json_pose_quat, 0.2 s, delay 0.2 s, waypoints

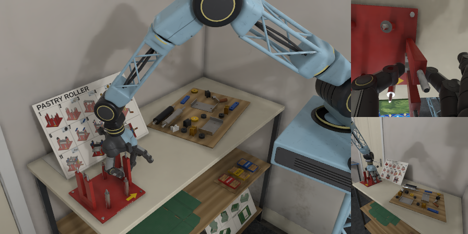R 637 385 919, -1 -9 -100, -11 -99 9, 17, tips 0 -20 175, 30 99 175, 0 20 178, -30 99 175. Camera -66 1014 1707, 51 -68 -52, -80 -60 -1
{"arm": {"position": [0.637, 0.385, 0.919], "rotation": [0.046, 0.997, -0.056, -0.002], "gripper": 0.017, "thumb": [0.000, -0.020, 0.175], "index": [0.030, 0.099, 0.175], "middle": [0.000, 0.020, 0.178], "ring": [-0.030, 0.099, 0.175]}}

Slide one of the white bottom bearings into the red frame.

{"arm": {"position": [0.637, 0.385, 0.925], "gripper": 0.032, "thumb": [0.000, -0.029, 0.176], "index": [0.030, 0.113, 0.166], "middle": [0.000, 0.027, 0.177], "ring": [-0.030, 0.113, 0.166]}}
